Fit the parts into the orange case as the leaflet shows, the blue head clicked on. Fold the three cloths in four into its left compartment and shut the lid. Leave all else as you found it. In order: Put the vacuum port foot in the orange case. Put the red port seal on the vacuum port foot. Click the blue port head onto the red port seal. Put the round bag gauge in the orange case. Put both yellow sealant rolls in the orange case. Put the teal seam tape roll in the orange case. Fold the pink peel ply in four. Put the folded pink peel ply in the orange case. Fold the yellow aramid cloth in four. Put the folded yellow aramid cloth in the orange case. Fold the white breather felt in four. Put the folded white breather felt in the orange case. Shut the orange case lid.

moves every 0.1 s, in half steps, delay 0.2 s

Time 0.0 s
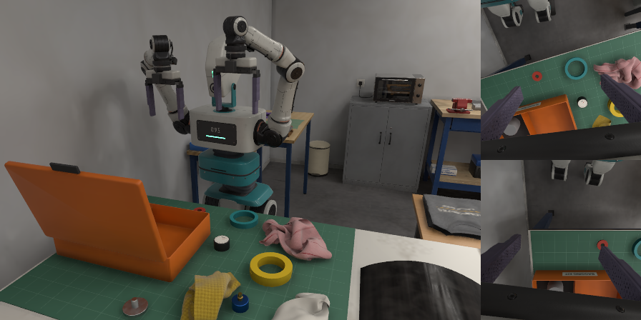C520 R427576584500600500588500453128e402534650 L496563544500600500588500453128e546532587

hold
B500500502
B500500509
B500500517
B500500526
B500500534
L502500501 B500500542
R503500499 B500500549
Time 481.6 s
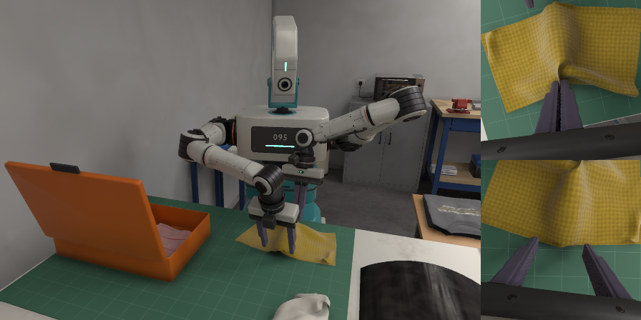C520 R526649471514594531590501457073e464580503 L544645503489597477410500543003e615548494

R502504505500498500497
R506508508498498499491
R507514511499496497500
R506518513501496498500
R504522512
R505520510
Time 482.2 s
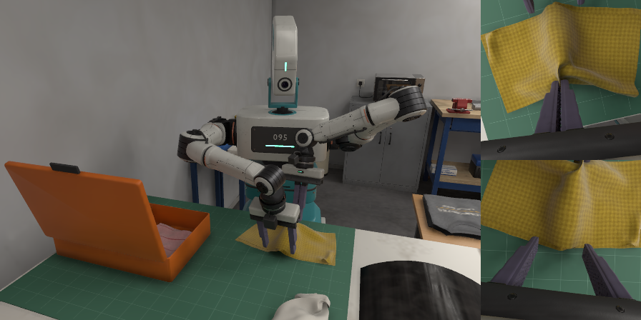C520 R527650472514594531591499459065e463581503 L544645503489597477410500543003e615548494

R504516508
R502512505
hold
hold
hold
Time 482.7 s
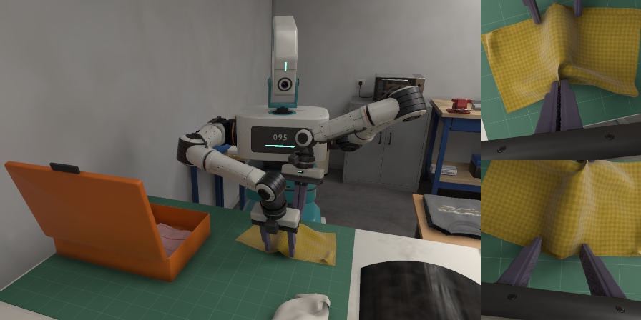C520 R528655475514594531591499459064e462583503 L544645503489597477410500543003e615548494

R502502501
R502502501499500502500
hold
hold
hold
hold
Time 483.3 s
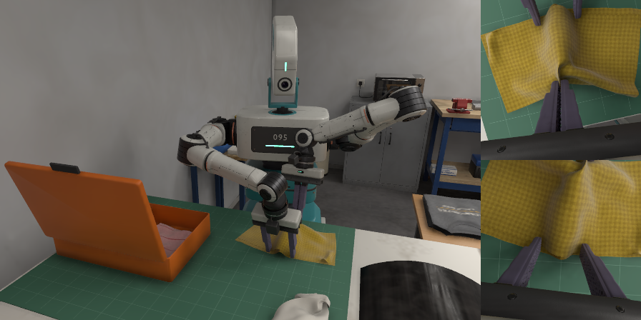C520 R529655475514594531591500459064e463583503 L544645503490597477410500543003e615548494

R500502500500500500493
hold
R501504503
R501504503500500500504
R501504503500500500504
hold
R502504501501500498494
hold
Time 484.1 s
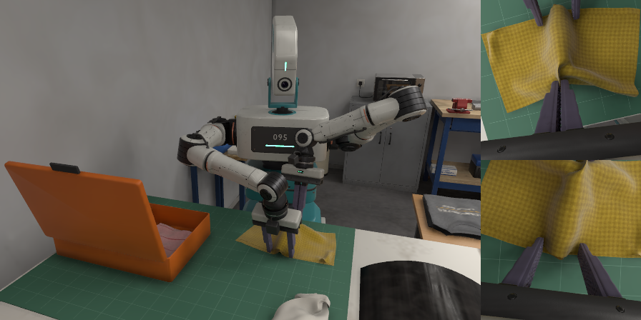C520 R528656475513594531591501459057e463583503 L544645503489597477410500543003e615548494

R501506503501500498493
hold
R502504501500500500493
hold
hold
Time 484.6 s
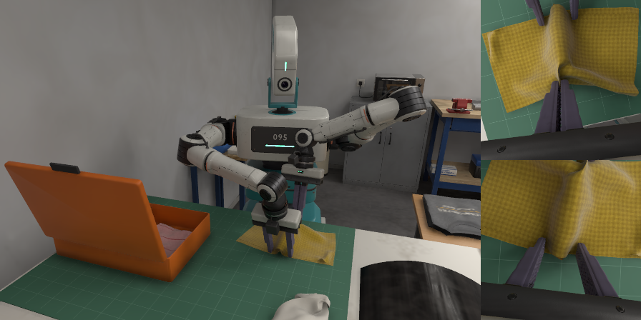C520 R528656475513594531591501460044e463583503 L544645503490597477410501543003e615548494

R502506501
R502506501501500498494
hold
R503504499
hold
R502506501499500497493
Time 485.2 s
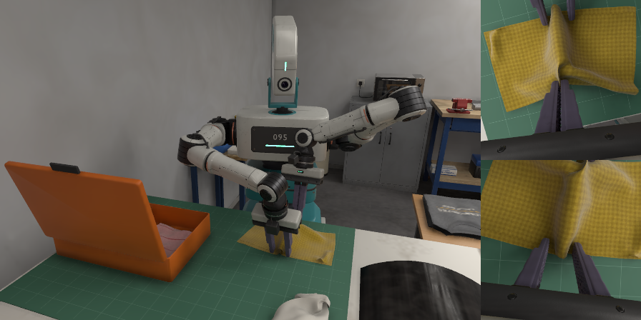C520 R528656475513594531591501459039e463583503 L544645503490597477410501543003e615548494

hold
hold
R501504498
R501504498500500500493
hold
